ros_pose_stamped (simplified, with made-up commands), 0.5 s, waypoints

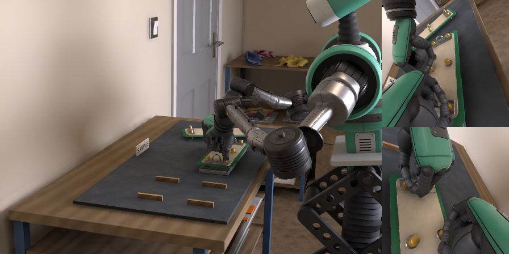R 437 1 47, 2 1 -100, 65 76 2, 0, tips 17 39 104, 20 50 105, 6 43 68, -10 41 61, -22 40 55. L 382 105 46, 1 -1 -100, -37 93 -1, 0, tips 17 -40 104, 20 -51 105, 7 -44 71, -10 -40 64, -21 -39 57. Base. Camera -4 1742 600, 28 -92 -26, -96 -29 1
right_pose: {position: {x: 0.4366, y: 0.0013, z: 0.0469}, orientation: {x: 0.345, y: 0.939, z: 0.009, w: 0.005}}
right_gripper: {position: 0.0000}
right_thumb: {thumb_x: 0.0171, thumb_y: 0.0393, thumb_z: 0.1040}
right_index: {index_x: 0.0204, index_y: 0.0502, index_z: 0.1052}
right_middle: {middle_x: 0.0062, middle_y: 0.0434, middle_z: 0.0683}
right_ring: {ring_x: -0.0098, ring_y: 0.0409, ring_z: 0.0607}
right_little: {little_x: -0.0216, little_y: 0.0397, little_z: 0.0552}
left_pose: {position: {x: 0.3818, y: 0.1054, z: 0.0465}, orientation: {x: -0.189, y: 0.982, z: -0.005, w: 0.006}}
left_gripper: {position: 0.0000}
left_thumb: {thumb_x: 0.0171, thumb_y: -0.0398, thumb_z: 0.1040}
left_index: {index_x: 0.0196, index_y: -0.0507, index_z: 0.1052}
left_middle: {middle_x: 0.0066, middle_y: -0.0438, middle_z: 0.0714}
left_ring: {ring_x: -0.0100, ring_y: -0.0402, ring_z: 0.0637}
left_little: {little_x: -0.0211, little_y: -0.0392, little_z: 0.0574}
base: {forward: 0.0000, left: 0.0000, turn_left: 0.000}

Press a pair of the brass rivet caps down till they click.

right_pose: {position: {x: 0.4365, y: 0.0000, z: 0.0294}, orientation: {x: 0.345, y: 0.939, z: 0.002, w: 0.000}}
right_thumb: {thumb_x: 0.0221, thumb_y: 0.0657, thumb_z: 0.0865}
right_index: {index_x: 0.0248, index_y: 0.0269, index_z: 0.0877}
right_middle: {middle_x: 0.0062, middle_y: 0.0440, middle_z: 0.0636}
right_ring: {ring_x: -0.0098, ring_y: 0.0421, ring_z: 0.0572}
right_little: {little_x: -0.0215, little_y: 0.0415, little_z: 0.0521}
left_pose: {position: {x: 0.3826, y: 0.1065, z: 0.0292}, orientation: {x: -0.189, y: 0.982, z: 0.000, w: 0.001}}
left_gripper: {position: 0.0002}
left_thumb: {thumb_x: 0.0221, thumb_y: -0.0658, thumb_z: 0.0860}
left_index: {index_x: 0.0246, index_y: -0.0277, index_z: 0.0872}
left_middle: {middle_x: 0.0066, middle_y: -0.0439, middle_z: 0.0656}
left_ring: {ring_x: -0.0100, ring_y: -0.0402, ring_z: 0.0590}
left_little: {little_x: -0.0205, little_y: -0.0403, little_z: 0.0537}
base: {forward: 0.0001, left: 0.0001, turn_left: 0.000}
